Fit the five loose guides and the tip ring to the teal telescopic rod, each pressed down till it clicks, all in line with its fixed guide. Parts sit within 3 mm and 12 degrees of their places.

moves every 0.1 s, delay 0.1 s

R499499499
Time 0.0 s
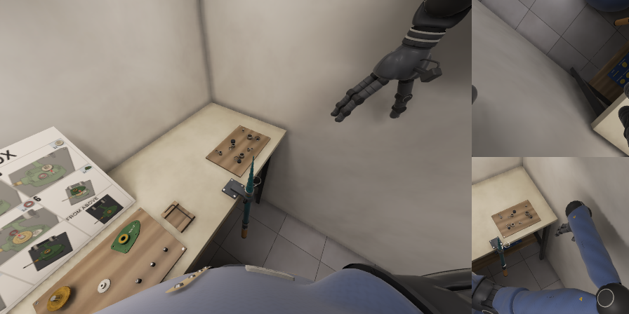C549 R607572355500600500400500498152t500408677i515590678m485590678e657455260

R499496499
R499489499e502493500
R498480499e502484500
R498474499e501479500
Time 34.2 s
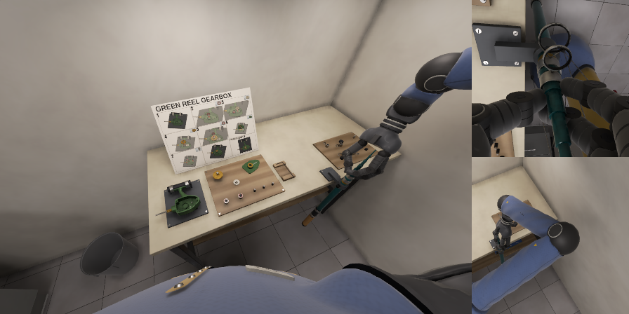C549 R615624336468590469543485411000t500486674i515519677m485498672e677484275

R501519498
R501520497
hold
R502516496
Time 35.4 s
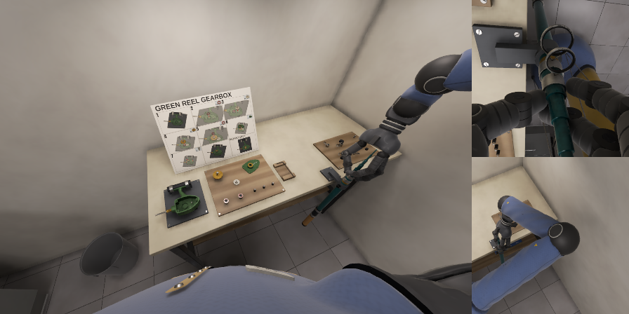C549 R615625336468590470543485411005t500485672i515526679m485499672e677485274

R501469498t500492502i500502499m500521503
R499451499t500490503i500498499m500526504
R498438500t500489504m500527504
R498432499t500496503m500511503
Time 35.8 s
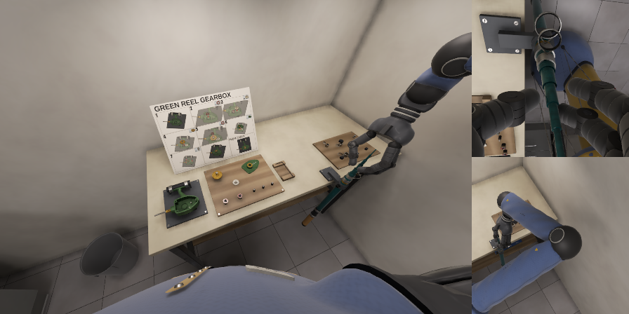C549 R615610335467590470543486411026t500475675i515527679m485520676e675479267

R498434500499501500500t500500501m500501502
R500447502499510500500
R502465503499521500500m500497500
R506480505499529501500
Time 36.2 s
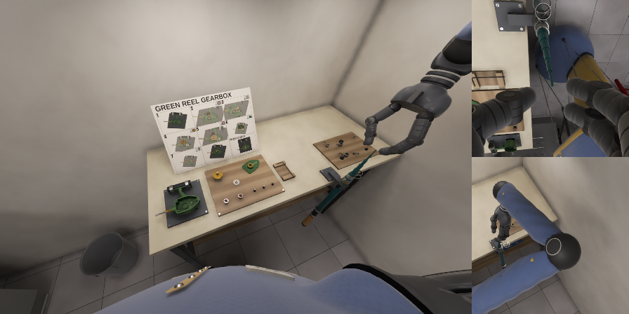C549 R615586336465590473533485407030t500473677i515526678m485526678e671468256

R507490507499533501500
R506496509500536500500e522531463
R505498512500537499500e506506462
R505498512500538499500e503504463
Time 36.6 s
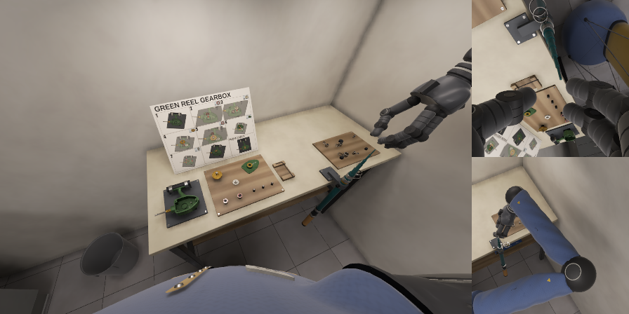C549 R617583341456589493485485402030t500473677i515526678m485525678e681482239

R507499513501539500500e510521465
R509502513501539500500
R510503515501540500500
R508504515500539499500
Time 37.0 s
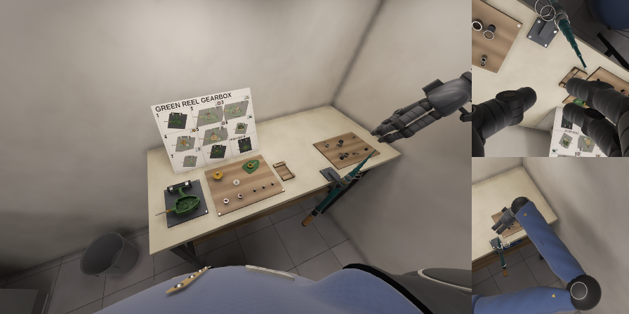C549 R622583347459589518434485426030t500473677i515526678m485525678e685488225

R506505515500540499500
R505506515501540499500e499499496
R506508515501539499500e495488504
R507509514500539499500e495486515
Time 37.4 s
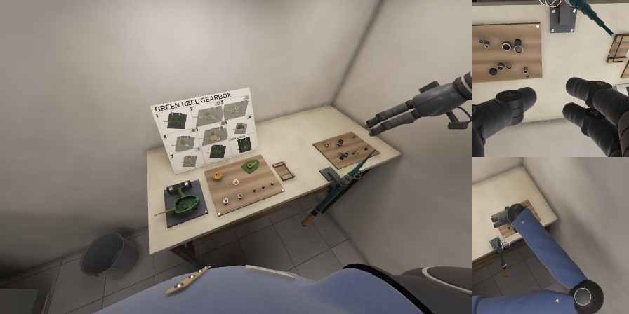C549 R625586355476589538404485475030t500473677i515526678m485525678e687494222

R506510514501536499500
R506511513501533499500e504505530
R505510511501527500500e510521532
R504509509500524500500e512525533
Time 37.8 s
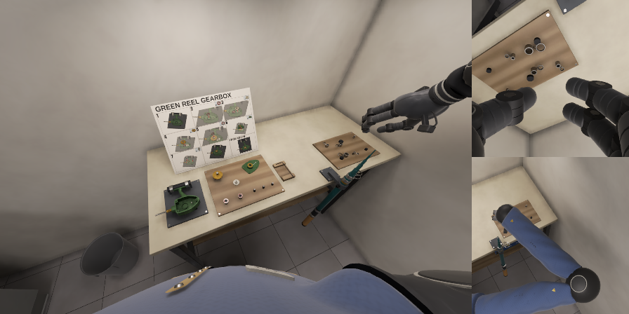C549 R629591361498589545404485525030t500473677i515526678m485525678e686490231

R504509507500522499500e505513533
R502509508500521499500e495493533
R501510508500521499500
R502511508500521499500
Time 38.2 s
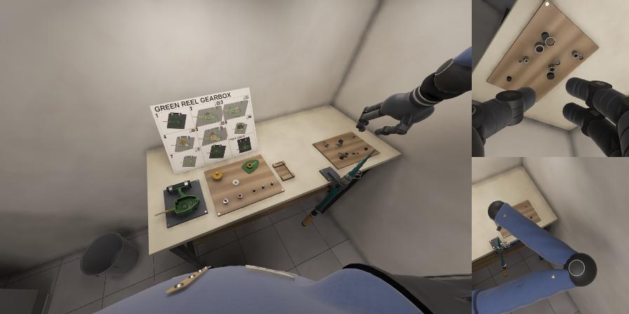C549 R631596365512589543417485554030t500473677i515526678m485525678e686492246

R503512508500521500500
R503514509501522500500
R504518509501523500500
R503519509500524500500
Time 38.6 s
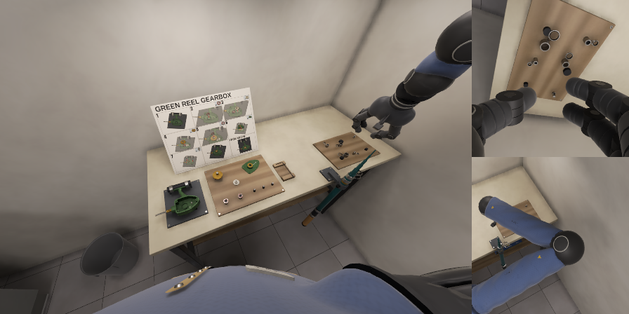C549 R633602369526589537439486578030t500473677i515526678m485525678e677480263

R503522509500525500500
R503527509500525500500
R503531509500525500500
R503537507500525500500
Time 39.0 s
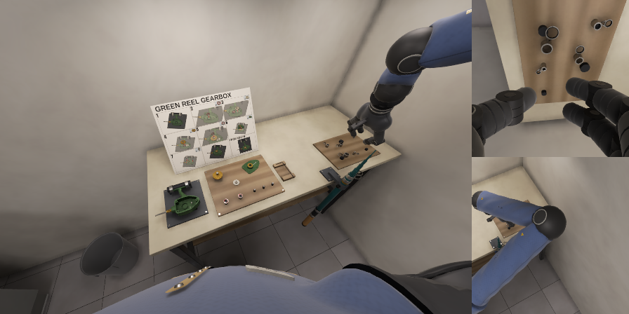C549 R636613373538589525471486595030t500473677i515526678m485525678e664473285

R502543506501524500500
R501542504501520500500e490529546
R500533501500514500500e499530531
R500519499500507500500e502520516
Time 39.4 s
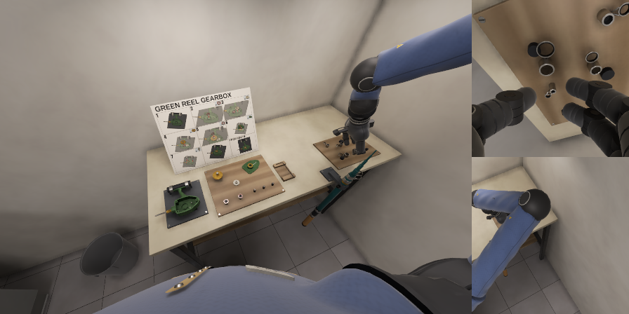C549 R637631375544589512503486599030t500473677i515526678m485525678e655480307

Re502510506
hold
hold
R499499499
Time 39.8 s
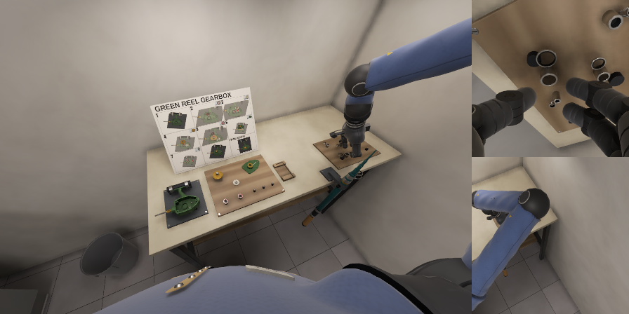C549 R637634375544589510507486599030t500473677i515526678m485525678e655484311

hold
hold
hold
R500498499
hold
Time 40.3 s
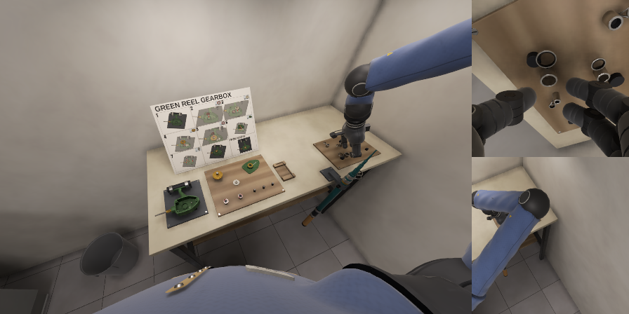C549 R637634375544589510506486599030t500473677i515526678m485525678e655484311

hold
R499499500
R501504500
R504508499
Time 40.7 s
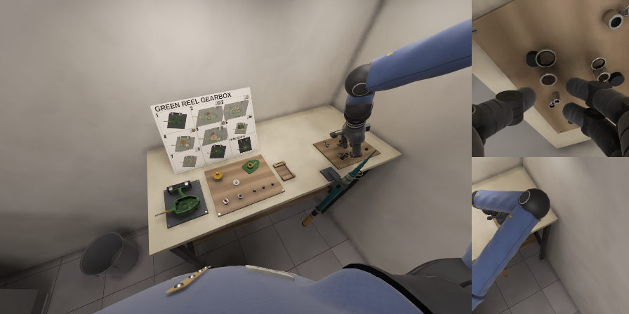C549 R638635376544589510506486599030t500473677i515526678m485525678e656484311

R503511499
R500510499501500500500
R499507499
R499503499
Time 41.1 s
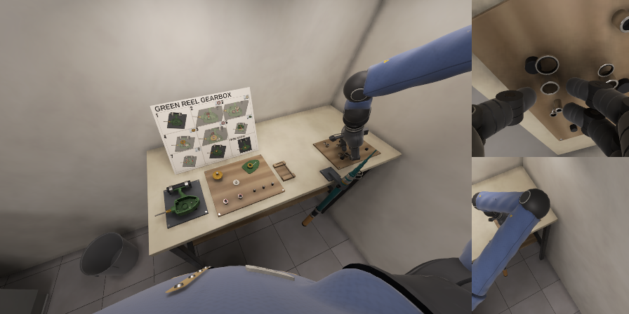C549 R639640375544589510506485599030t500473677i515526678m485525678e656487313

hold
R499499499
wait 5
R499498500
hold
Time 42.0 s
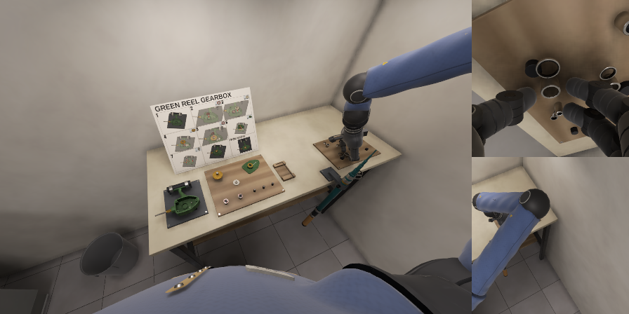C549 R639640376544589510506485599029t500473677i515526678m485525678e656488313

R498498499
hold
R499498499
Rt500505500i500494500m500495500
hold
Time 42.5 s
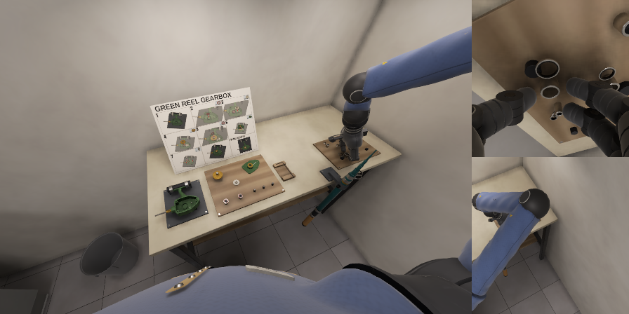C549 R639640376544589511506485599029t500473677i515526678m485525678e656488314

R499499498t500505500i500494500m500495500
Rt500505500i500494500m500495500
Rt500505500i500494500m500495500
Rt500502500i500498500m500495500
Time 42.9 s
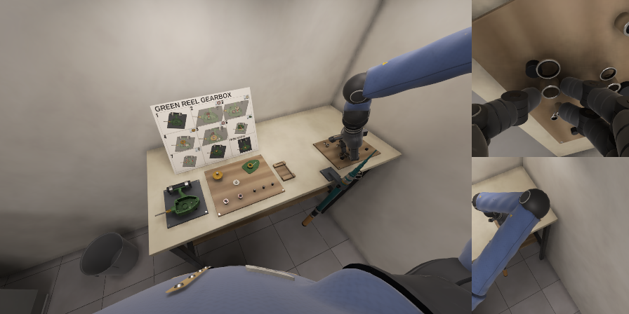C549 R639641375544589511506485599018t500479677i515519678m485520678e656488314

Rt500499500i500499499m500495500
Rm500495500
Rm500495500
Rm500495500
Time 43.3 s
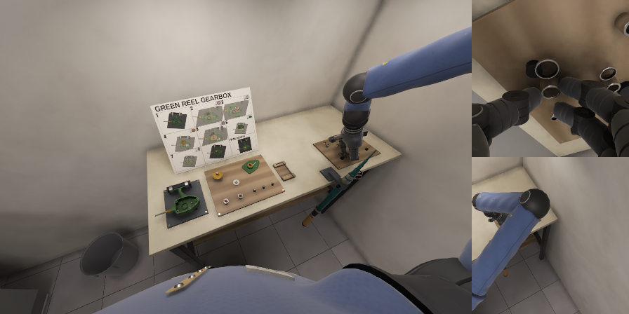C549 R639640375544589511506485599014t500479677i515519678m485514678e656488314

Rm500495500
Rt500504499i500498499m500499499
Rt500507497i500495498m500498498
Rt500509497i500493498m500497498
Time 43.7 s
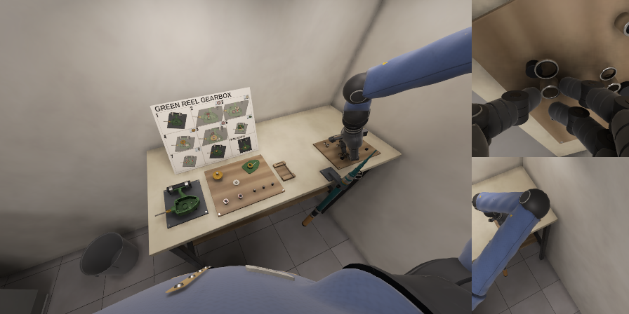C549 R639640375544589510506485599012t500479677i515518678m485509678e656488314

R499495500
R499489500t500506498
R499477499500497500500i500491497m500498499
R498464497500492500500i500490497
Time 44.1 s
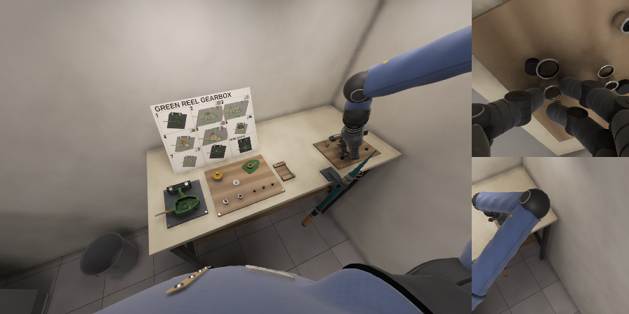C549 R639639376544589511506485599007t500483676i515519679m485506676e656487313

R497456495500486500500
R496453493500481500500
R496455491500479500500
R495460490500477500500
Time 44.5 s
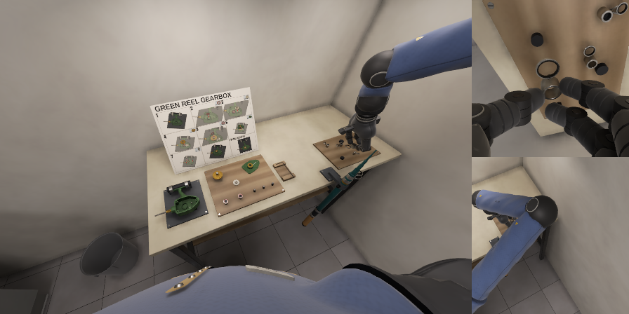C549 R638622374541589519487485598007t500483676i515519679m485505676e662479297

R494466490500476500500
R495469489500477500500
R494473489500477500500
R494477489500478500500
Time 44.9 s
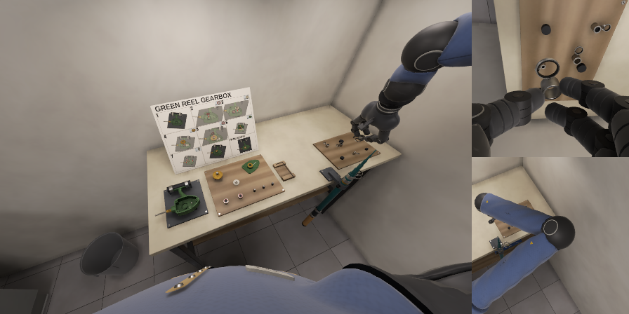C549 R636607371532589532455485588007t500482676i515519679m485505676e673479274

R494480489500478500500
R494480489500479500500
R494483490500480500500
R495486491500481500500
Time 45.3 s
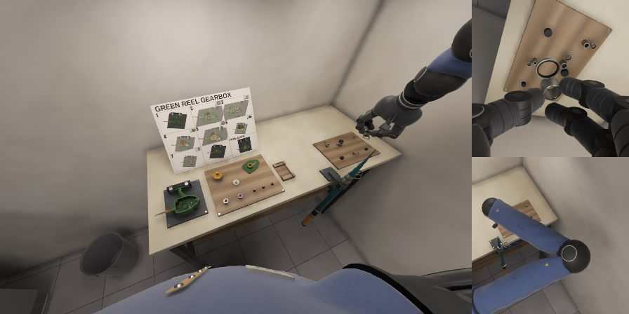C549 R633598367519589541429484569007t500482676i515519679m485505676e684489255

R495487491500482500500
R495487490500482500500
R494488490500482500500e515537476
R493489491500482500500e509521476
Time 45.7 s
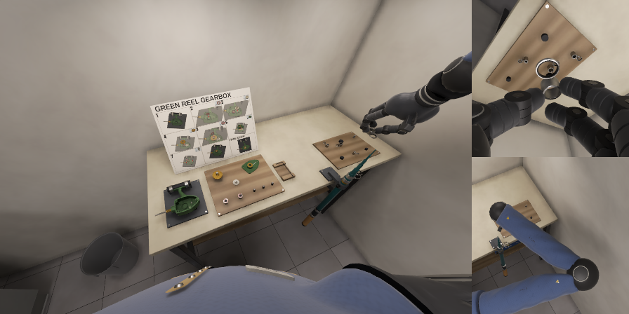C549 R631593363507589544413484546007t500482676i515519679m485505676e692503242

R493490491499482500500e501501475
R494489491499481500500e496487471
R493489490500478501500e489476468
R493486487500472501500e488474465
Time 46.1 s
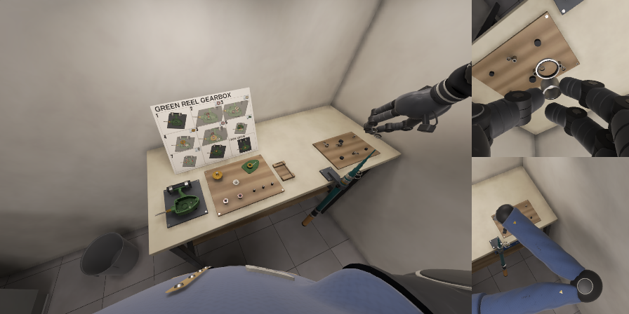C549 R628590359495590544404484521007t500482676i515519679m485505676e692504232

R492485483499466501500e493488471
R491486482499462501500e497498481
R489488483499460501500t500504499i500490496
R489489483499459501500
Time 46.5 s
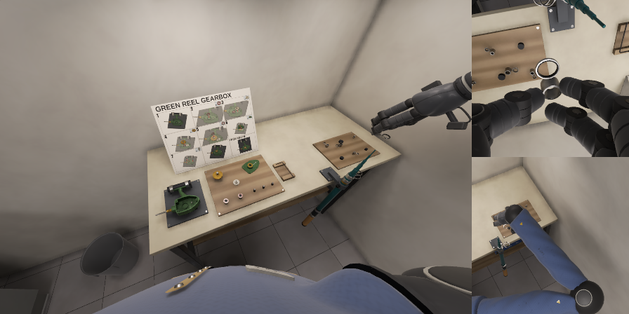C549 R625585353475590536405483475007t500482676i515519679m485505676e689497221

R488491483499459501500
R488493483499459501500
R488495483499460500500
R489497484498462500500e481461531
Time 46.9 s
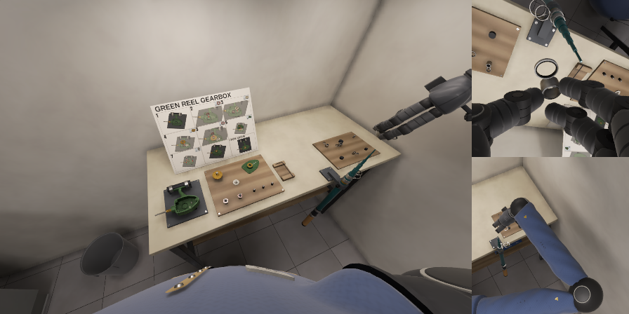C549 R620581345458590515436482425007t500482676i515518678m485505676e686491225

R489499485498462500500e478460536
R490501488499463500500e483473540
R491504489499464500500e481475542
R494505492499471500500e483479538
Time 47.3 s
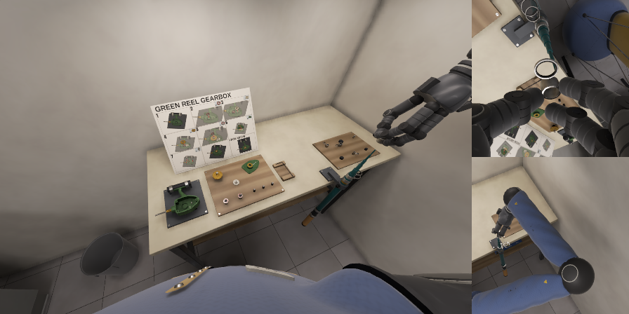C549 R616581339458590489485481403007t500482676i515518678m485505676e678477239

R495505495499480500500e486484529
R497502497500488501500
hold
hold
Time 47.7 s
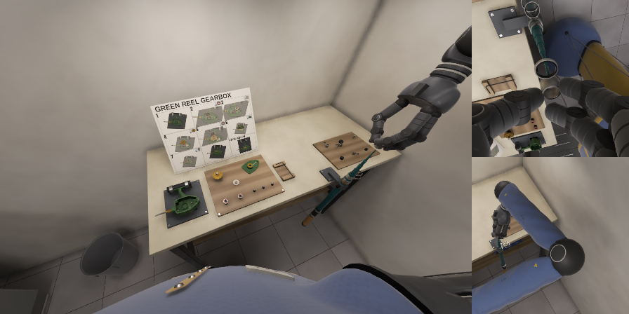C549 R615584336464590475517480404007t500482676i515518678m485505676e672469251

R499499498
hold
hold
R499500499501500499500
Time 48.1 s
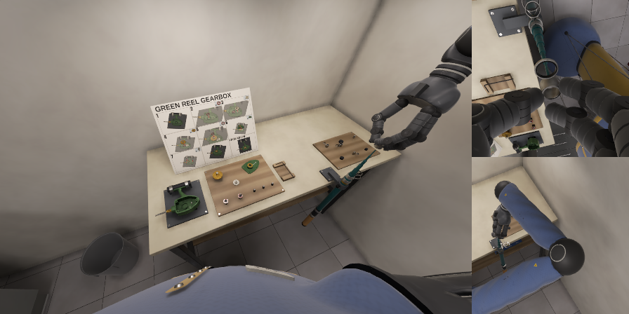C549 R615584336463590475518480404007t500482676i515518678m485505676e672469251

R500502498502500499500
R501507498
R500512498
R499519499
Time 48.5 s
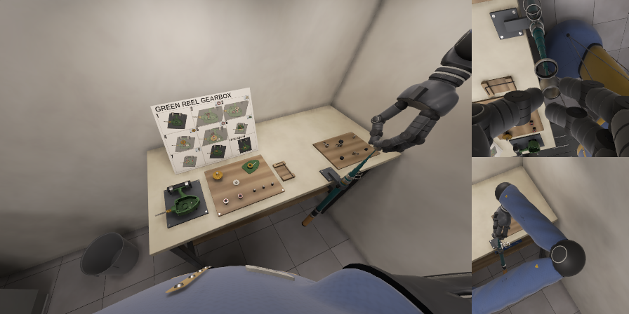C549 R615586336464590476518482403007t500482676i515518678m485505676e673470250

R499523500
R499525499
R499525498
R499526498
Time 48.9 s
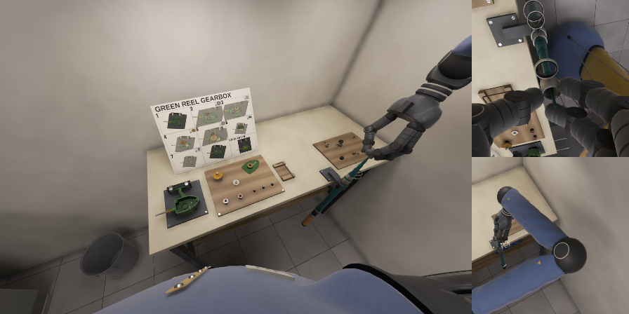C549 R615597336464590476518481403007t500482676i515518678m485505676e676475254

R498524499
R499521499
R499518499
R499514499
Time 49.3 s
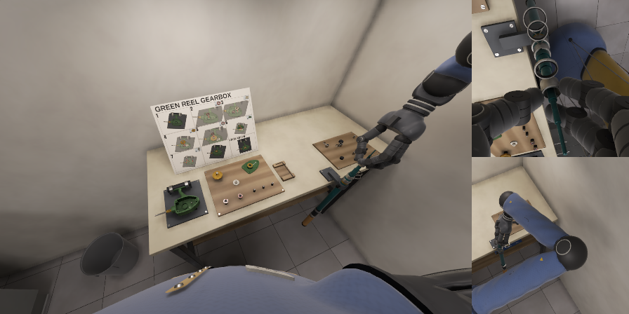C549 R615607336464590476518481403007t500481676i515518678m485505676e678481258

R499510499
R499505499
hold
hold
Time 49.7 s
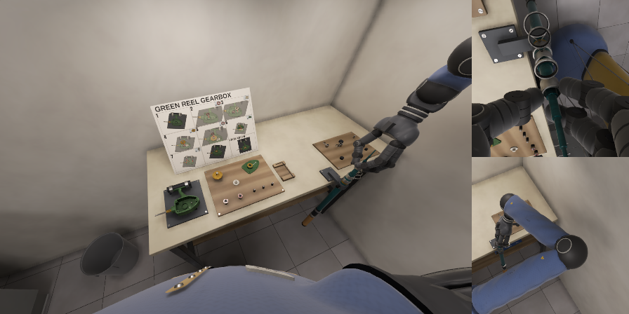C549 R615612336464590476518482403007t500482676i515518678m485505676e680483260

hold
R498499499501500501500
hold
R499500499
R499500499
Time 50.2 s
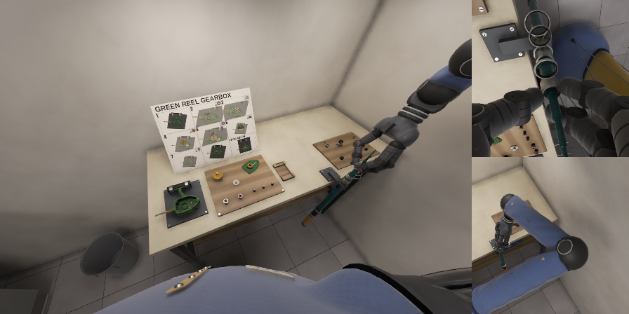C549 R615612336463590477518483403007t500482676i515518678m485505676e680484259

R498501499
R499502499
R499504499
R499506499
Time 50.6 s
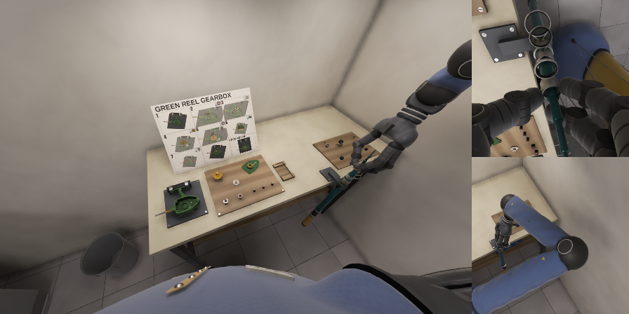C549 R615613336463590477518483403007t500482676i515518678m485505676e681485259

R499509499
R499511499
R499509499
R499506499
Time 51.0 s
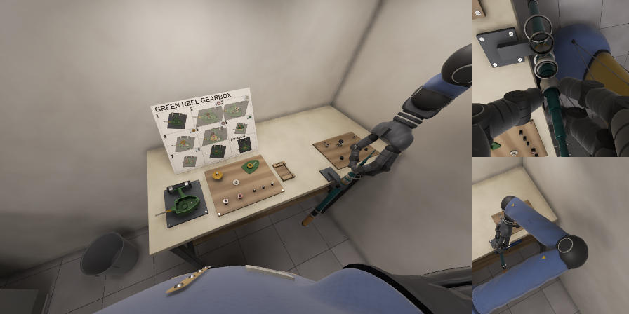C549 R615617336463590477518482403007t500481676i515518678m485505676e681487261

R499503499
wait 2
R499499499t500504498i500493497
R499500499t500501499i500498499
Rt500499500i500501500m500501500
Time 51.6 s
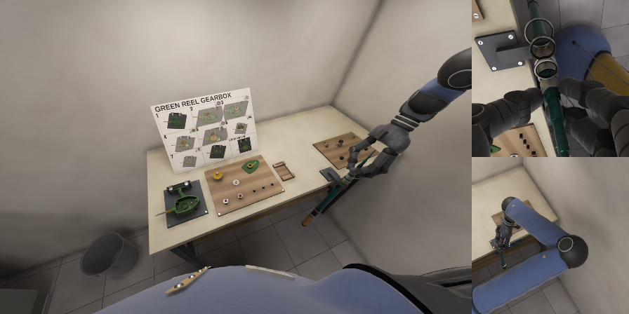C549 R615619336463590477518483403007t500481676i515518678m485505676e682488262

R499498499t500498500i500502500m500503500
R498496499t500497500i500503500m500504500
R498494499t500496500i500504500m500505500
R499493499i500503500
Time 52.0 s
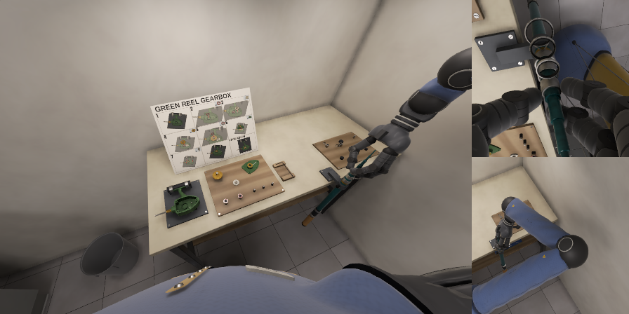C549 R615619336463590477518483403012t500479676i515520678m485507675e682488262

R499494499t500499500i500501500m500509501
R499496500i500499500m500510502
Rt500501500i500498500m500509502
R499498499
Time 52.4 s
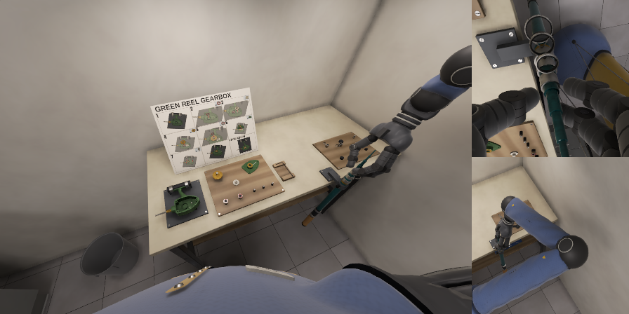C549 R615617336463590477518483403020t500477676i515523678m485515676e681487261

Rm500503501
Rt500503500i500496500m500497501
Rt500504500i500495500
Rt500504500i500495500m500495500
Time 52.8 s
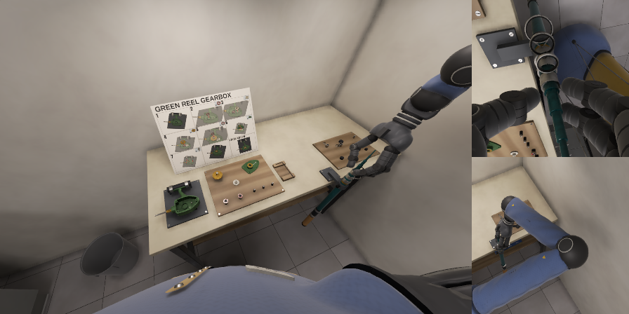C549 R615617336463590477518483403020t500478676i515520678m485520678e681487261

Rt500504500i500495500m500494500
Rt500504500i500499500m500494500
Rt500504500i500500499m500495500
Rt500499500m500494499
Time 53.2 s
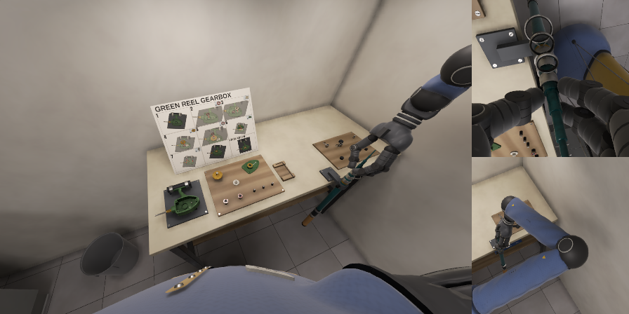C549 R615617336463590477518483403010t500483676i515517679m485513678e681487261

Rt500505498i500494498m500496498
Rt500517492i500484494m500488494
Rt500527486i500477490m500482490
Rt500528485i500476490m500482491
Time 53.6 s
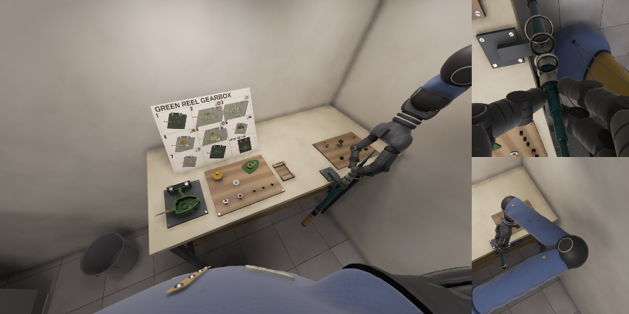C549 R615617336463590477518483403004t500485676i515516678m485506676e681487261

R499500499t500529483i500473488m500486493
R499503498t500529483i500472487
R499506498m500489494
R499510498
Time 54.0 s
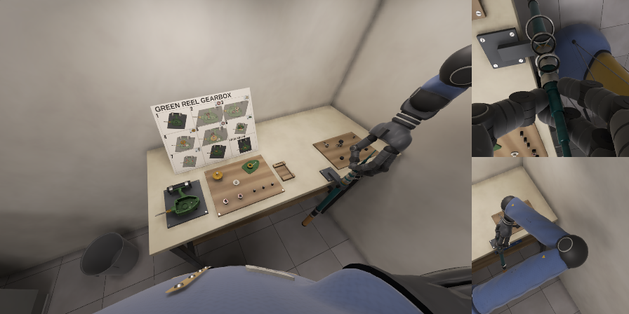C549 R615617336463590477518483403000t500488675i515516677m485497672e682487261

R499513498t500529483i500472488
R500516498
R500518497
R500519497
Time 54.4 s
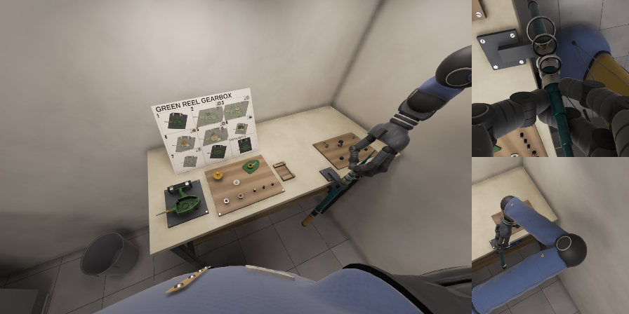C549 R615618337464590477518482403000t500489673i515518677m485497672e682487264

hold
R500518496
hold
hold
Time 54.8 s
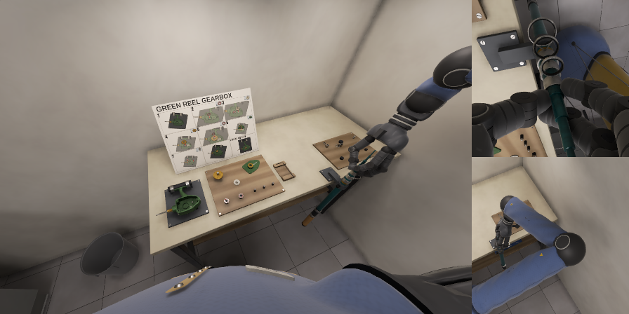C549 R616619337464590476518482403000t500490673i515520677m485498672e682487265

R499508495t500520490i500476492m500491496
R499500495t500507497i500490497m500497498
R499497495t500499500i500499499m500501500
R499494496t500498500i500501499m500502500
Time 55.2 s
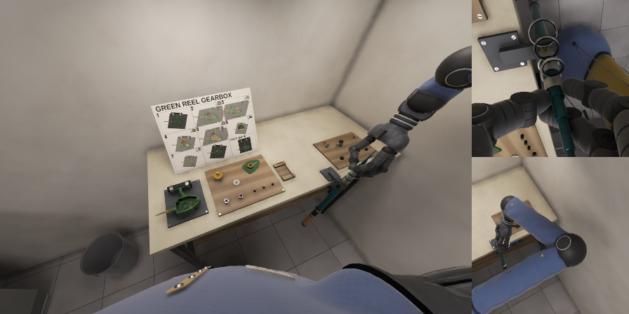C549 R615619337464590477518482403000t500489673i515521678m485498672e682487263

R498483496t500498499i500503499m500503500
R498468497t500498499i500504499m500505500
R499450499t500494501i500504501m500518504
R499439499500501500500t500492503i500501501m500519505
